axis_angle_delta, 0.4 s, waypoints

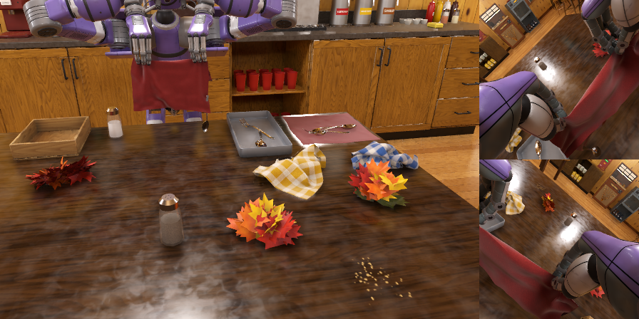R 417 -66 1018, 0 0 -100, 99 15 0, 0, tips 16 45 122, 19 57 126, 4 53 124, -12 50 122. L 408 97 1018, -1 0 -100, -94 33 1, 0, tips 15 -45 121, 21 -57 125, 5 -55 124, -13 -54 122. Base. Camera 1669 21 1258, -89 15 -44, 17 99 0

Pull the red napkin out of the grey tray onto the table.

right position: 10.3 0.3 -11.4; gripper: 0.0; thumb: 0.2 1.8 -0.8; index: 0.0 -1.6 -0.7; middle: 0.1 -0.6 -0.3; ring: 0.0 0.1 0.0
left position: 10.4 0.4 -11.4; rotation: -0.29 -0.95 -0.11 0.5; thumb: 0.3 -1.6 -0.8; index: 0.0 1.2 -0.4; middle: -0.1 0.4 -0.1; ring: 0.0 0.0 0.0
base: 0.0 0.0 0.0
